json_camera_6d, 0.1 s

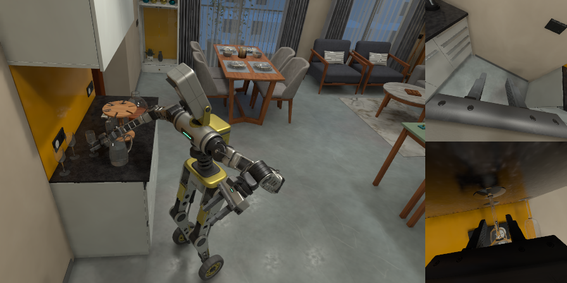R -816 42 1852, -85 51 -16, 46 54 -71, 42. L -9 232 872, -76 65 8, -39 -55 74, 42. Base. Camera 1211, 9 -82 -57
{"right": {"position": [-0.816, 0.042, 1.852], "rotation": [0.274, 0.674, 0.686, 0.458, 0.536, -0.709], "gripper": 0.042}, "left": {"position": [-0.009, 0.232, 0.872], "rotation": [-0.521, -0.528, -0.670, -0.390, -0.551, 0.738], "gripper": 0.042}, "base": [0.000, 0.000, 0.000]}

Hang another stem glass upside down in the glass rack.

{"right": {"position": [-0.816, 0.042, 1.852], "rotation": [0.274, 0.674, 0.686, 0.457, 0.536, -0.709], "gripper": 0.002}, "left": {"position": [-0.009, 0.232, 0.872], "rotation": [-0.521, -0.528, -0.670, -0.390, -0.551, 0.738], "gripper": 0.042}, "base": [0.000, 0.000, 0.000]}
